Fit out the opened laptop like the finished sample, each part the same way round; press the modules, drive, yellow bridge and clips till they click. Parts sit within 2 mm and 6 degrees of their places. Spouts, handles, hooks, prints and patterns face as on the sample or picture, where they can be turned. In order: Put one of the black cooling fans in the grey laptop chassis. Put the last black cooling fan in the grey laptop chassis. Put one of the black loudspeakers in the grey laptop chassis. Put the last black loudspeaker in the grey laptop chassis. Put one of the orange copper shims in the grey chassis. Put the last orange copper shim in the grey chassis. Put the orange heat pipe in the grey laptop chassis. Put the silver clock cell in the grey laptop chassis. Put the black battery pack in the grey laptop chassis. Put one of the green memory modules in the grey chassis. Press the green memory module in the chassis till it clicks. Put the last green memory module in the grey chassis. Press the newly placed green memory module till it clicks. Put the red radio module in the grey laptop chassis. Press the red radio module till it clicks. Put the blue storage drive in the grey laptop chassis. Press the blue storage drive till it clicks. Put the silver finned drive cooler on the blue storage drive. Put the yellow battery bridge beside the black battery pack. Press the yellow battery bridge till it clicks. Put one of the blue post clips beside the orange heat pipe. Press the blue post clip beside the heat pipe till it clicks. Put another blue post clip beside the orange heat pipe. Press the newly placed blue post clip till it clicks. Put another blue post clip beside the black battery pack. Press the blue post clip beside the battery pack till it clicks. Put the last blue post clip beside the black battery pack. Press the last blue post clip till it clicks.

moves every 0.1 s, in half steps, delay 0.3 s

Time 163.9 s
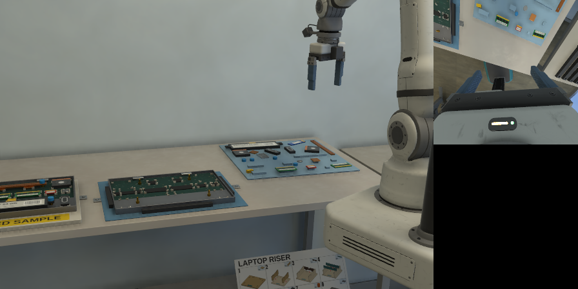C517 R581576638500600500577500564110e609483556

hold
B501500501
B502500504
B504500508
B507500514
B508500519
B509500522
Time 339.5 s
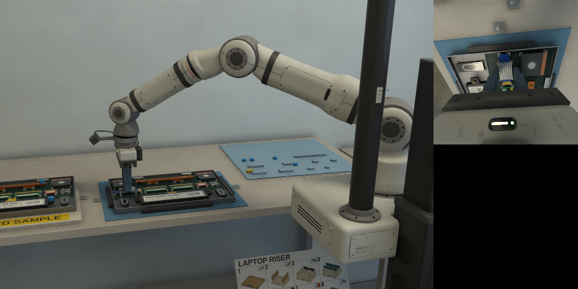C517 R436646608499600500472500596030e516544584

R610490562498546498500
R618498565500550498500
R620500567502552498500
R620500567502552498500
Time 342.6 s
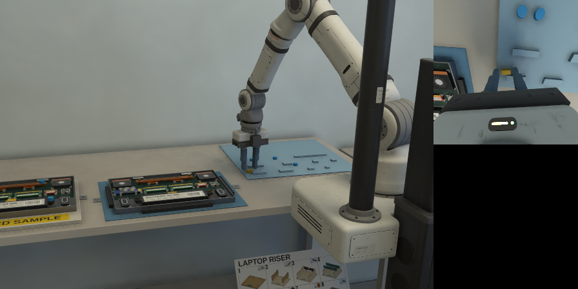C517 R528649660500600500590500543030e561514617

R500498500500500500485
hold
hold
hold
hold
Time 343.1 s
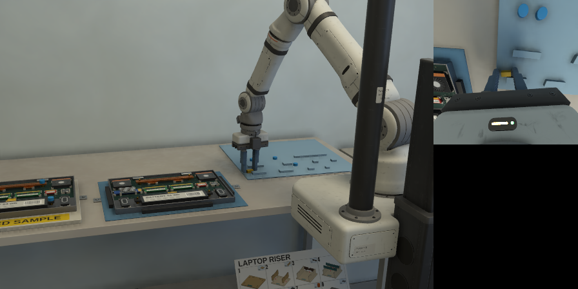C517 R528651660500600500590500543030e560515617

hold
R500500500500500500493
R500500500500500500504
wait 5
R500494500
R500484498
R496464494
R487446487500502500500
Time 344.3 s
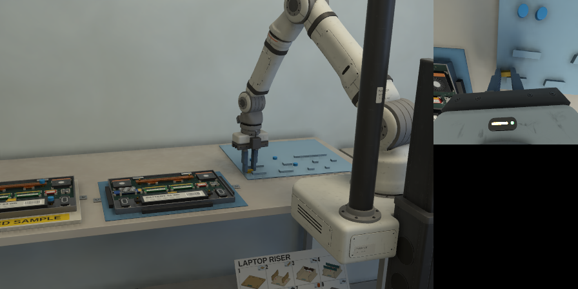C517 R528651660500600500590500543021e560515617

R466444472
R447454455498504500500
R430472440498506500500
R420488431500506500500
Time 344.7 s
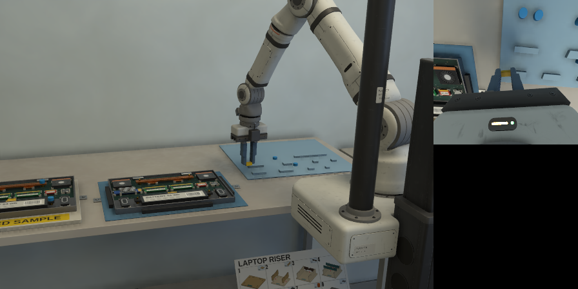C517 R526642658499600500591500542021e562510614

R416496427500506500500
R414500427
R416500429498506502500
R416500427498506502500
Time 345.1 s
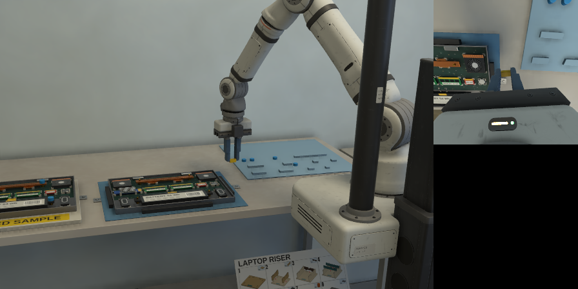C517 R511637645500600500592500538021e557507604

R416500427500506500500
R416500427500506500500
R414500427500506500500
R418504429498506502500
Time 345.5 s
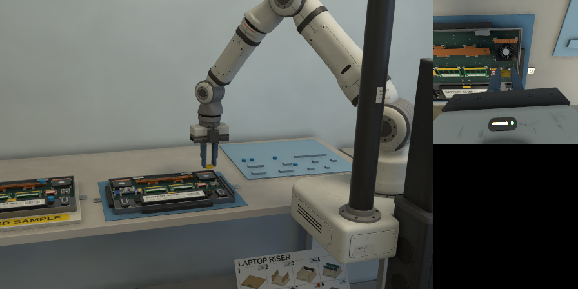C517 R493637629500600500594500534021e548509596

R426514438498504502500
R441522449500504502500
R460530466
R479532481500502500500
